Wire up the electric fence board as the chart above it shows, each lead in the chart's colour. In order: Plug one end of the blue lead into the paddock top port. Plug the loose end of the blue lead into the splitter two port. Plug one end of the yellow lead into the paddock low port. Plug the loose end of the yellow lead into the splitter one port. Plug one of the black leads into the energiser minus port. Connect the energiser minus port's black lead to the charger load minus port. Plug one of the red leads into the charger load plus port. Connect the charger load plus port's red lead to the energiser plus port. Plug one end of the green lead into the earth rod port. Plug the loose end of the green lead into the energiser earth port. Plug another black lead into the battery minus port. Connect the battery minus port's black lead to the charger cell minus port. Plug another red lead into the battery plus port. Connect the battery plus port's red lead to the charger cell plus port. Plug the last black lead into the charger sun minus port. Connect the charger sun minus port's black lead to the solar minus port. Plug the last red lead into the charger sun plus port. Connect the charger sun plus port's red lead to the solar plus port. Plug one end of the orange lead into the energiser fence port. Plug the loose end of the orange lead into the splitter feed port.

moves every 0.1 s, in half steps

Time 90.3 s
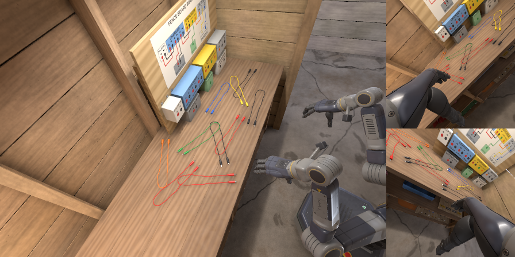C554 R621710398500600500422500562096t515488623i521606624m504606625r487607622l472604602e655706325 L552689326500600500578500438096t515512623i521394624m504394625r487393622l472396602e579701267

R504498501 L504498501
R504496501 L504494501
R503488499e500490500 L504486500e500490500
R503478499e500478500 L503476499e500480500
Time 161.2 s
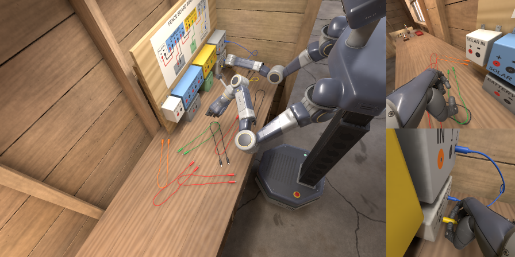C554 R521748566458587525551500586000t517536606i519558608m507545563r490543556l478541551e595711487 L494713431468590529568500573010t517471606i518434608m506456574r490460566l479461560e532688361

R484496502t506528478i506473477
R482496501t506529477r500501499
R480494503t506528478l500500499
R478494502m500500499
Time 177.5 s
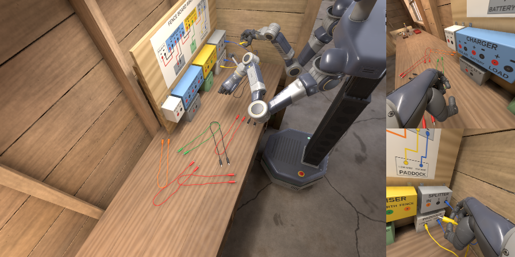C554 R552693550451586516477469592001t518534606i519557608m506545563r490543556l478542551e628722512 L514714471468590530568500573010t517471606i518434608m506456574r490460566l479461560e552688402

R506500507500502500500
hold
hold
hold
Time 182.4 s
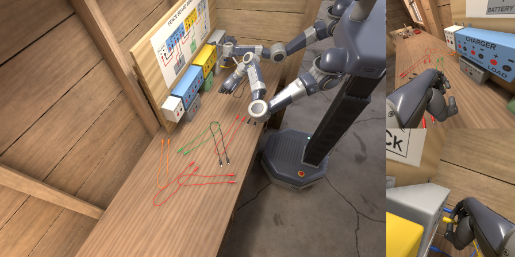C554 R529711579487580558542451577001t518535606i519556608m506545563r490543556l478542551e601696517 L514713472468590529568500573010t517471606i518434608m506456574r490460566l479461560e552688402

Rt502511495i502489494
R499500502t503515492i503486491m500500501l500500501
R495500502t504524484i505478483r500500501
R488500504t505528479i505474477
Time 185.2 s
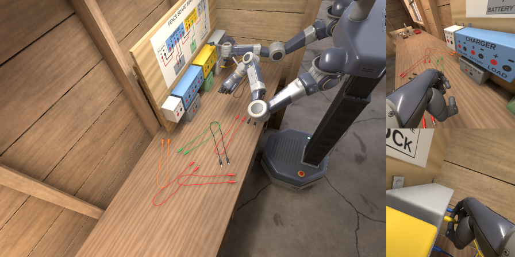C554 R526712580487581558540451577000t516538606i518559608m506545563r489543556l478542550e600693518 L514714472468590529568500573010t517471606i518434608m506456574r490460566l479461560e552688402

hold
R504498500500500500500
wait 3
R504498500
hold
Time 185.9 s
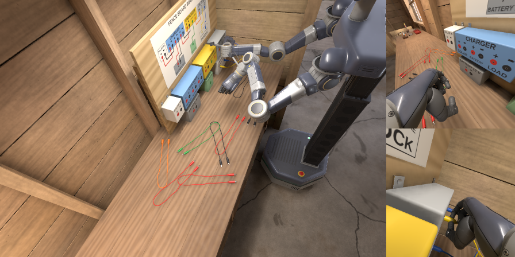C554 R526712580487581558540451577000t516538606i518559608m506545563r489543556l478542550e600693518 L514714472468590529568500573010t517471606i518434608m506456574r490460566l479461560e552688402

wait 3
Rt503516489i504481489
Rt500502499i500498499
Rt500499500i500501500
Rt500498500i500503500
Rt501497499i500503499
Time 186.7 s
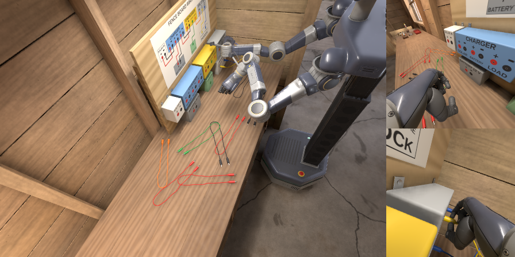C554 R526712580487581558540451577002t516536606i518561609m506545563r489543556l478542550e600693518 L514714472468590529568500573010t517471606i518434608m506456574r490460566l479461560e552688402

Rt501493500i500506499m500499502r500499502l500499501
Rt501493500i499506499m500499506r500498503l500499503
Rt501495501i500502500m500498507r500498507l501498506
Rm500499507r500500505l501500504
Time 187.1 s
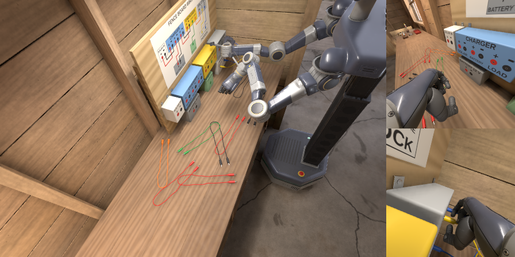C554 R526712580487581558540451577011t517529606i517567608m506543568r490541559l478540554e600693518 L514714472468590529568500573010t517471606i518434608m506456574r490460566l479461560e552688402

Rm500500506r500500503l501500502
R504494500m500501504r500500502l501500502
R508488497499502502500r500500502
R512480492501502503500
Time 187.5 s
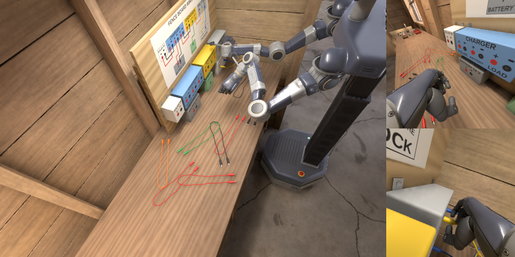C554 R526711580487581558541451577011t517529606i518565608m506543574r490541563l478540557e600693518 L514714472468590529568500573010t517471606i518434608m506456574r490460566l479461560e552688402

R512472487m500500501r500500502l500500502
R520468482500498500500 L505494504500504500500
R537466478500496500500r500499501 L509486515500514500500
R558470474498492499500 L514478523500524500500
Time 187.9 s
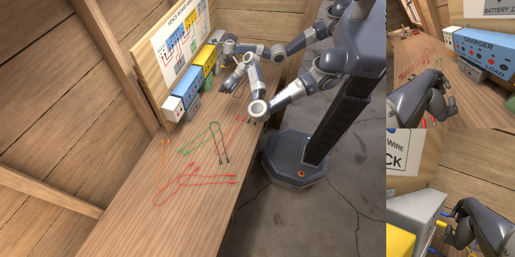C554 R530705576486580558540451578011t517529606i518565608m506543574r490541565l478540559e603698516 L515712473470590531572500570010t517471606i518434608m506456574r490460566l479461560e552687402

R575478468499486497500r500499501l501499501 L518474529500530500500
R585484465499482497500 L519470533500532500500
R595486463499478497500 L522464541502540501500e493480495
R604488460499476497500 L528460552502548501500e491474494
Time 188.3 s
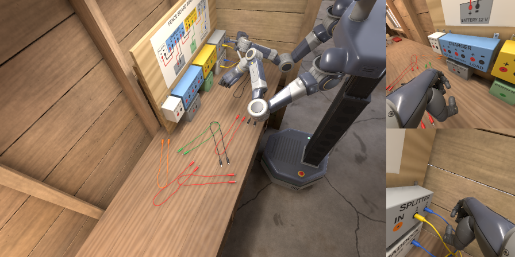C554 R548701568479582554528452583011t517529606i518565608m506543574r490540566l479539560e617715513 L519706481479590538587500550010t517471606i518434608m506456574r490460566l479461560e551684401

R612490457500474496500 L541460564500552500500e489476506
R612492457500474496500 L556466574500554500500e489482522
R612500459499474497500 L570476584502550501500e489488537
R610512458499472497500 L581486589502544501500e490490552
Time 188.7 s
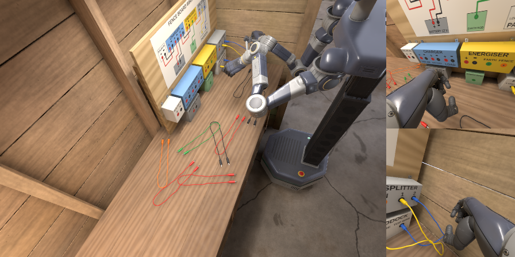C554 R571700559471582549510452587011t517529606i518565608m506543574r490540566l479539560e638727512 L530699497494590543599500513010t517471606i518434608m506456574r490460566l479461560e549680405

R604532462500470496500 L589494590500538500500e491494565
R598550466500470496500 L590498588500536500500e495494571
R586566470501472496500 L586498586502534501500e499494571
R572576475501476496500 L584498581502532501500e502492570
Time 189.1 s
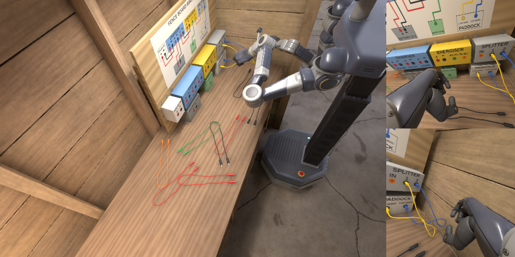C554 R592710551463583542489451587011t517529606i518565608m506543574r490540566l479539560e673732512 L549699516506590543599500485010t517471606i518434608m506456574r490460566l479461560e547678420

R567582478500476496500 L580506580501532498500e506494569
R565584477500476496500 L576516580501532498500e512502567
R562582480500478496500 L570530582500530500500e516510562
R555574481500480496500 L564550582502530501500e521518556
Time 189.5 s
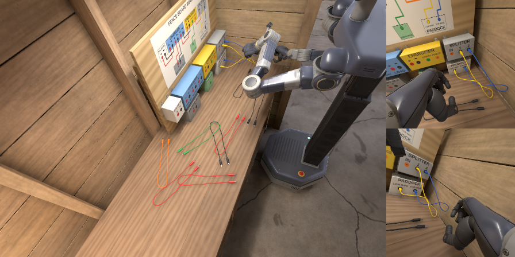C554 R605728546459584535472452583011t517529606i518565608m506543574r490540566l479539560e710718515 L566702534517590540593500462010t517471606i518434608m506456574r490460566l479461560e549678435

R545560484501482498500 L553570577502530501500e524528546
R533542487501486498500 L541590570501526498500e526538536
R521524491 L527604556501520498500e526542526
R509512495500498500500 L517614537502514501500e526548510
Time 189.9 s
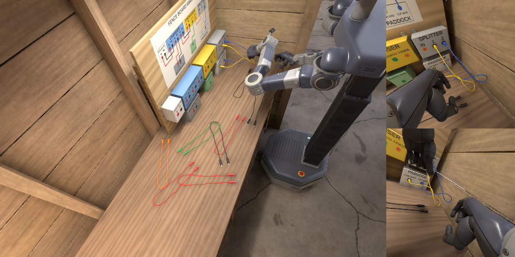C554 R613738544457585531463452580011t517529606i518565608m506543574r490540566l479539560e723706518 L576721550525590536583499445010t517471606i518434608m506456574r490460566l479461560e555685444

L510614519502510501500e525550502
L505602504502506501500e522546494
L499582497e516536492
L500558496
